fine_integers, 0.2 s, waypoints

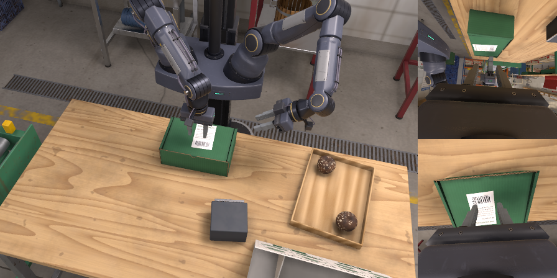R 471 29 147, 0 0 -100, -4 -100 0, 44. L 449 238 223, 0 -82 -57, 100 0 0, 40. Base. Camera 1391 217 1246, -63 -10 -77, -18 98 2
47099,2885,14661,31400,-572,25,4385,44926,23750,22296,16405,16467,-8514,3973,0,0,0

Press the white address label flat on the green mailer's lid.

44896,-7251,19331,31361,-480,-29,4385,44958,23713,22239,16304,16384,-8618,3973,-2,6,5
